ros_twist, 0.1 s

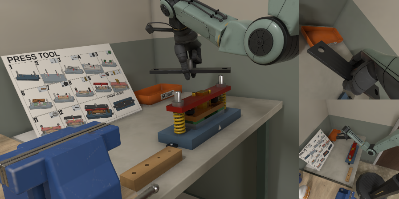R 605 236 140, -8 -9 -99, 93 -37 -4, 27, tips 19 34 147, 31 81 149, 8 79 148, -13 51 67. Base. Camera -383 383 306, 97 0 -24, -2 -100 -8

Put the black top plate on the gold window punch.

twist: {linear: {x: -0.074, y: 0.000, z: 0.056}, angular: {x: -0.06, y: 0.00, z: 0.53}}
gripper: {position: 0.012}
thumb: {thumb_x: 0.000, thumb_y: 0.000, thumb_z: 0.000}
index: {index_x: 0.000, index_y: 0.000, index_z: 0.000}
middle: {middle_x: 0.000, middle_y: 0.000, middle_z: 0.000}
ring: {ring_x: 0.000, ring_y: 0.000, ring_z: 0.000}
cmd_vel: {linear: {x: 0.000, y: 0.000}, angular: {z: 0.00}}
